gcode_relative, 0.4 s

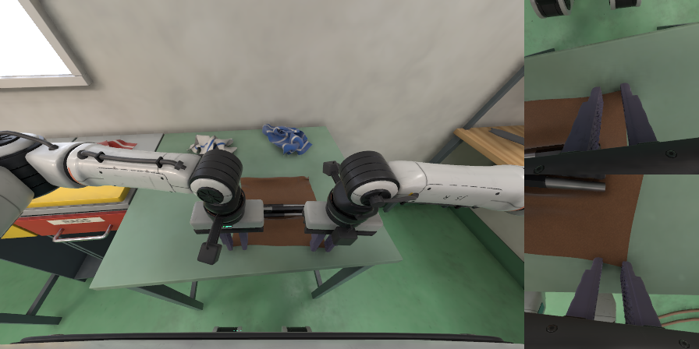R 309 -147 871, 0 0 -100, -4 -100 0, 25. L 313 62 872, 0 0 -100, -3 100 0, 25. Base. Head 0 48. Camera 149 0 1316, 67 0 -74, 0 -100 0

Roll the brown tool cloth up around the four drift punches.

T1 G91 G1 X0.1 Y3.3 Z-8.2 A0.0 B0.0 C0.0 S15.9
T2 G91 G1 X0.3 Y-1.7 Z-8.9 A0.0 B0.0 C0.0 S15.6
